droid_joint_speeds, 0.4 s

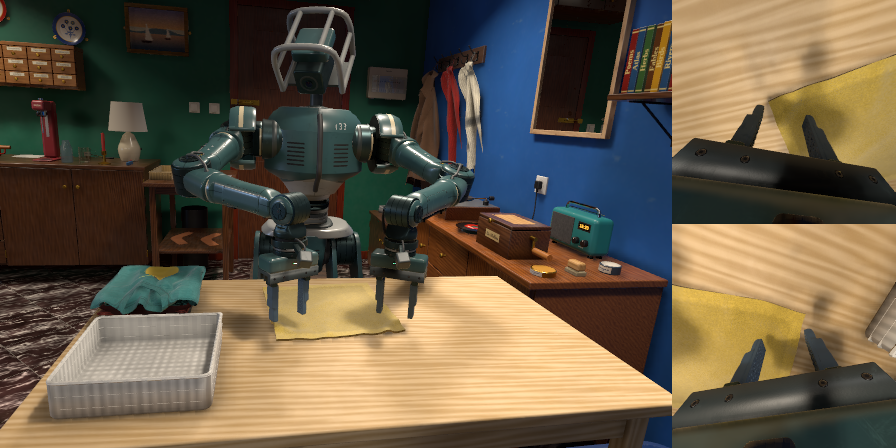R joints 75 19 -84 67 -104 85 -161, 561 -104 847, 3 0 -100, 48 -88 1, 55. L joints 75 21 -84 68 -104 85 -161, 561 119 846, 2 0 -100, -47 -88 -1, 55. Torso joints 381. Base. Camera 1381 -162 1229, -96 17 -23, 16 99 5

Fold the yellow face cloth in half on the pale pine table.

[0.12, 0.01, 0.05, 0.10, 0.07, 0.14, 0.07, 0.50, 0.13, 0.00, 0.04, 0.07, 0.08, 0.16, 0.06, 0.50, 0.000, 0.000, 0.000, 0.000]
